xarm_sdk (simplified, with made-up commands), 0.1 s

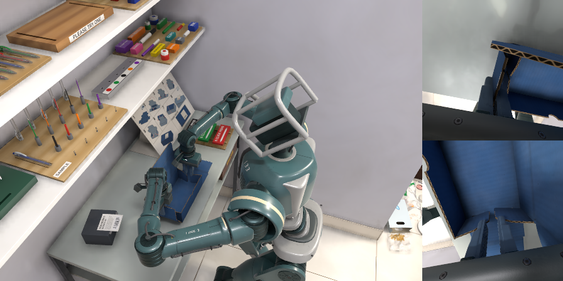R 426 -106 820, 1 1 -100, 100 1 1, 18. L 428 143 849, 0 2 -100, 0 -100 -2, 2. Base. Camera -53 819 1984, 27 -68 -68, -93 -36 -1
right.set_servo_cartesian([426.4, -106.0, 820.4, 179.2, -0.7, 90.3])
right.set_gripper_position(136)
left.set_servo_cartesian([427.7, 143.4, 849.4, -178.9, 0.3, 0.0])
left.set_gripper_position(18)
base.move(0.0, 0.0, 0.0)

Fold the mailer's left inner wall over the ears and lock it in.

right.set_servo_cartesian([424.2, -108.1, 808.9, 180.0, -0.3, 90.2])
right.set_gripper_position(151)
left.set_servo_cartesian([428.7, 122.0, 850.7, -179.7, 0.3, 0.1])
left.set_gripper_position(0)
base.move(0.1, -0.1, 0.0)
